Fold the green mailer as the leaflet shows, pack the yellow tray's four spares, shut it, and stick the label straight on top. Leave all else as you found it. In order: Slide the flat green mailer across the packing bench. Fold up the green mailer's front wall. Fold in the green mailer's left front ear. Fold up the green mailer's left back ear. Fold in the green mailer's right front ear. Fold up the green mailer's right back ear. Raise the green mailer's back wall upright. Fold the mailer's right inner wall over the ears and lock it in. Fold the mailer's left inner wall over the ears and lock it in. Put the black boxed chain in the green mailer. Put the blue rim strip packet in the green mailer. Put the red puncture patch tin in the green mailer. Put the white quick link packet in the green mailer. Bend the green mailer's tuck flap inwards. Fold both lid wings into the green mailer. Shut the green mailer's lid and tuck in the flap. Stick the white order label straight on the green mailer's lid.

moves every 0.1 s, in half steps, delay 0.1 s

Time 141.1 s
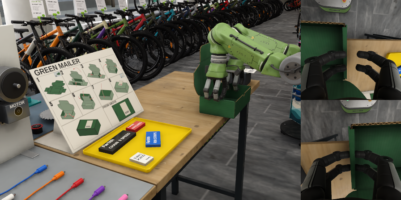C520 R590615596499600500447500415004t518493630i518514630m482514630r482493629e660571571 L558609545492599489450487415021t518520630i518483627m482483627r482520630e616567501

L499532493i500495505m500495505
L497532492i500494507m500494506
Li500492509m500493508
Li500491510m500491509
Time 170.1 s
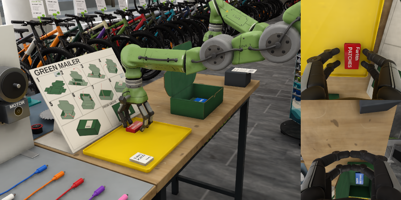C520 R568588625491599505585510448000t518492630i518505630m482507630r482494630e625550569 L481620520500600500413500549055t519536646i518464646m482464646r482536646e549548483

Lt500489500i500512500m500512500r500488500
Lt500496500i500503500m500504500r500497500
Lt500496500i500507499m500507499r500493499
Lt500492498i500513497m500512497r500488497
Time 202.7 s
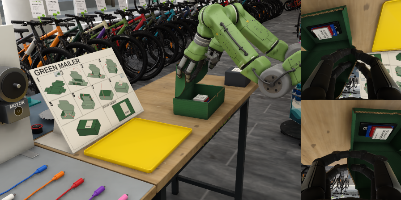C520 R559587597463591519455500411000t519492630i518505630m482506631r482489632e644572565 L531584548466591525441500419000t519506646i518493646m482495645r482512648e597574491

R484500474500544503500 L518500530504456501500
R485500479500540503500 L515500527503462500500
R489500486500526503500 L510500519500476500500
L505500509500490500500
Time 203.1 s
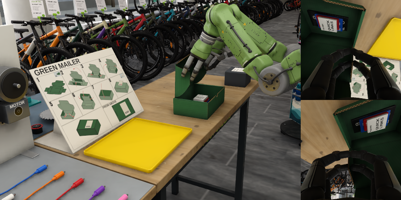C520 R556587592468590530430499429000t519492630i518505630m482506631r482490631e640572562 L534584553459590515468502405000t519506646i518493646m482495645r482511647e599574495

hold
R501500499499500499500
L503500503
R500500500
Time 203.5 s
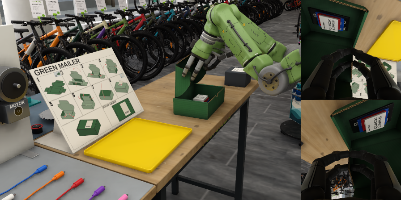C520 R555587592469590530428499430000t519492630i518505630m482506630r482490631e640571562 L534584553458590514471502404000t519506646i518493646m482495645r482511647e599573496

R503502500503498503500 L506502500501500501500
R513510493508496514500 L524512491507494513500
R523522483516492526500 L544524480514488526500
R531532481521492536500 L550534474519492537500
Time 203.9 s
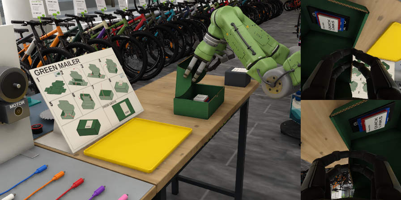C520 R556589591462586533430497429000t519492630i518505630m482506630r482490631e643574561 L536585552452586516474503403000t519506646i518493646m482494645r482510647e602576494

R534536484525494543500 L543540475522502546500
R533542488529490544500 L533546477522510548500
R528544492532484542500 L523548478519516548500
R526542498530480535500 L515548478512522544500
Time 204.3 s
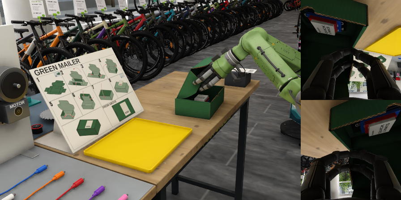C520 R562596589437564544437492423000t519492630i518505630m482506631r482491631e669583556 L543593547428564528471509405000t519506646i518493646m482494645r482510647e620585471

R523536503529478527500 L510542479504524538500t500498499
R514524503520484515500t500501499 L506528486501518524500
R507512502508492506500 L503516494m500504499
L500508497500502503500
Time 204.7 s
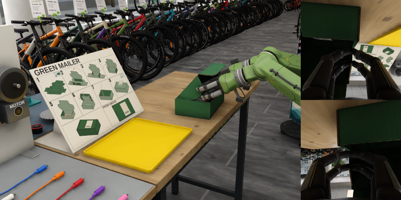C520 R566601589423546545448496415000t519492630i518505630m482506631r482491631e689583555 L545599544420545540457505410000t519506646i518493646m482492646r482508646e630584451

hold
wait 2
Lt500500499i500501499m500502499r500499499
Lt500506500i500495500m500496500r500504500
Lt500509500i500492500m500493500r500508500
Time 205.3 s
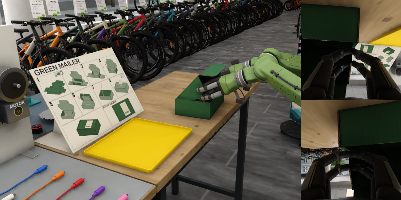C520 R566602590423545545448496414000t519492630i518505630m482506631r482491631e690583554 L545599544420544541457504410000t519506646i518493646m482492646r482508646e630583450

Lt500508501i500492501m500493501r500508501
hold
L503498500r500502500
L516494493m500499500
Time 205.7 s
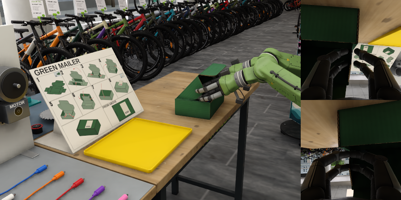C520 R566602590423545545448496414000t519492630i518505630m482506630r482491631e690583554 L545600543420545540457504410014t519515647i518485647m482485647r482516647e630583450

L527490485
L533488479
L529490475500498500500
L508496456500490500500
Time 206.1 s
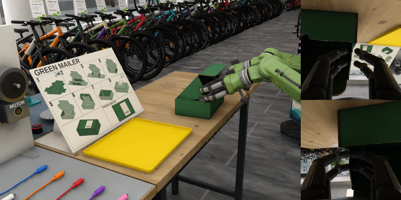C520 R566602590423545545448496414000t519492630i518505630m482506630r482491631e690583554 L550598541420545540457504410015t519516647i518484647m482484647r482516646e631582446

L484500440500484500500t500503500i500497500m500498500r500502500
L469492433493486501500t500508500i500492500m500492500r500508500
L466478436484494501500t500512500i500488500m500488500r500512500
L474454461469518502500t500509500
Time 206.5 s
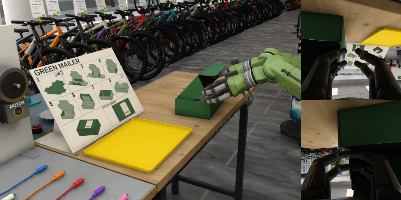C520 R566602590423545545448496414000t519492630i518505630m482506630r482491631e690583554 L548597529417545533464502407022t519519647i518481647m482482647r482518646e635580441

Re500502500 L482436487455542502500e529484539
Re500504500 L486424503449554502500m500498500e509484558
Re500504500 L489418508448558503500e479492573
Re500506500 L490420513445562503500e446498582
